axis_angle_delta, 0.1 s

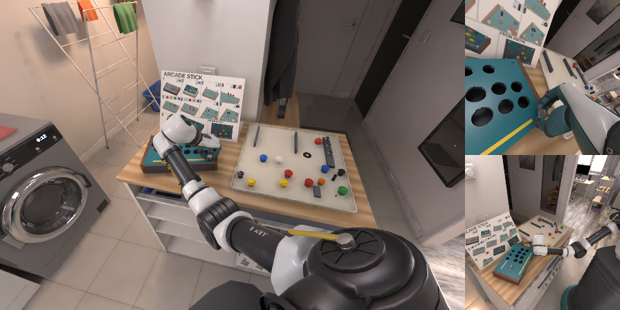R 564 -329 75, 0 0 -100, 0 -100 0, 13, tips 15 34 123, 24 62 125, 6 63 125, -10 43 56, -22 42 51. Base. Head -38 42. Camera 71 -55 611, 57 -46 -69, -61 -79 2

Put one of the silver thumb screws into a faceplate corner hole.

position: 0.0 0.0 0.1; rotation: 0.01 0.01 1.00 7.0; gripper: 1.5; thumb: -0.1 -0.2 0.0; index: 0.0 0.2 0.0; middle: 0.0 0.2 0.0; ring: -0.1 0.0 0.0; little: 0.1 -0.1 0.0
base: 0.0 0.0 0.0
